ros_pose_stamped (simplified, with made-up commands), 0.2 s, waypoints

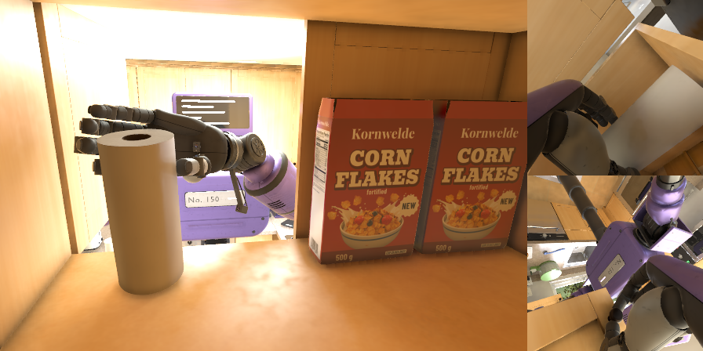R 463 -289 59, 5 100 0, -82 4 -57, 5, tips 29 61 194, 31 106 197, 11 79 110, -17 75 98, -39 74 89. L 983 -137 193, 97 -12 22, 14 99 -5, 105, tips 31 -25 219, 38 -145 221, 7 -168 219, -22 -169 213, -48 -170 185. Camera 1490 -53 310, -94 19 -27, 19 98 2
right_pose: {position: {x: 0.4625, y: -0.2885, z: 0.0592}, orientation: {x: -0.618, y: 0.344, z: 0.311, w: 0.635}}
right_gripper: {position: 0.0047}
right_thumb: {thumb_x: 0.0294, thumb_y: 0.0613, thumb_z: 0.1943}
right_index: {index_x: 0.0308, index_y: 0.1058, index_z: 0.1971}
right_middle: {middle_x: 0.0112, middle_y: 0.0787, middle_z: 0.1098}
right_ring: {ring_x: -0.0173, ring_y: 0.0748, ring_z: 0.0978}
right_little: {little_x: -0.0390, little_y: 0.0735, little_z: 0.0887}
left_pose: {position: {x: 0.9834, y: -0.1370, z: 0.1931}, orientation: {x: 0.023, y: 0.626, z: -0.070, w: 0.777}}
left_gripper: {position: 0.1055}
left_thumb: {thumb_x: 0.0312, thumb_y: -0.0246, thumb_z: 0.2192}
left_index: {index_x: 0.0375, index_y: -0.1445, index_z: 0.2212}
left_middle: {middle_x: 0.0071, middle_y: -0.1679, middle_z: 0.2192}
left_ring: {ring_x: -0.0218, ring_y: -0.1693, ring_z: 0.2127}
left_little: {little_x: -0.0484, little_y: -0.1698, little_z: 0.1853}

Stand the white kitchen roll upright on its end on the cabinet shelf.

right_pose: {position: {x: 0.4638, y: -0.2883, z: 0.0581}, orientation: {x: -0.617, y: 0.343, z: 0.310, w: 0.636}}
right_gripper: {position: 0.0000}
right_thumb: {thumb_x: 0.0312, thumb_y: 0.0781, thumb_z: 0.1877}
right_index: {index_x: 0.0342, index_y: 0.0863, index_z: 0.1882}
right_middle: {middle_x: 0.0113, middle_y: 0.0781, middle_z: 0.1103}
right_ring: {ring_x: -0.0176, ring_y: 0.0752, ring_z: 0.0974}
right_little: {little_x: -0.0377, little_y: 0.0727, little_z: 0.0890}
left_pose: {position: {x: 0.9842, y: -0.1373, z: 0.1879}, orientation: {x: 0.023, y: 0.626, z: -0.068, w: 0.777}}
left_gripper: {position: 0.0904}
left_thumb: {thumb_x: 0.0315, thumb_y: -0.0310, thumb_z: 0.2189}
left_index: {index_x: 0.0370, index_y: -0.1377, index_z: 0.2210}
left_middle: {middle_x: 0.0071, middle_y: -0.1688, middle_z: 0.2192}
left_ring: {ring_x: -0.0218, ring_y: -0.1691, ring_z: 0.2127}
left_little: {little_x: -0.0483, little_y: -0.1698, little_z: 0.1852}
